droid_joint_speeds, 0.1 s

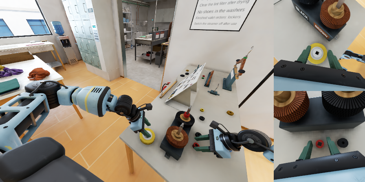R joints 97 50 -88 97 -79 52 -48, 523 -168 816, 6 57 -82, 100 -10 1, 47. L joints 109 47 -99 118 -101 45 -1, 467 88 864, 17 -54 -82, -95 -30 0, 55. Torso joints 404. Base. Camera 195 35 1323, 73 32 -60, 40 -92 0

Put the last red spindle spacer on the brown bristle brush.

[-0.10, -0.02, -0.01, -0.08, -0.01, -0.07, -0.10, 0.58, 0.00, 0.00, 0.00, 0.00, 0.00, 0.00, 0.00, 0.50, 0.000, 0.000, 0.000, 0.00]
